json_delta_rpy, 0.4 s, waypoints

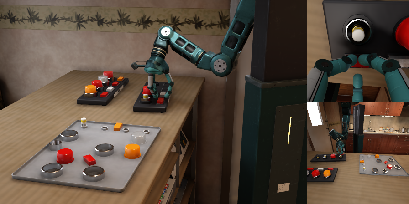R 286 319 903, -1 -2 -100, 61 -79 1, 22, tips 0 -10 153, 9 5 152, -32 19 154. Base. Camera -1273 780 1405, 91 -26 -31, -28 -96 -1

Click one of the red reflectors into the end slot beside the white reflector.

{"arm": {"position": {"x": -5.5, "y": -12.3, "z": 1.1}, "rotation": {"roll": 0.7, "pitch": -0.5, "yaw": 0.0}, "grip": 0.00, "thumb": {"thumb_x": 0.0, "thumb_y": 5.2, "thumb_z": 0.0}, "index": {"index_x": -4.9, "index_y": -2.5, "index_z": 0.4}, "middle": {"middle_x": 11.5, "middle_y": -6.5, "middle_z": -1.1}}}
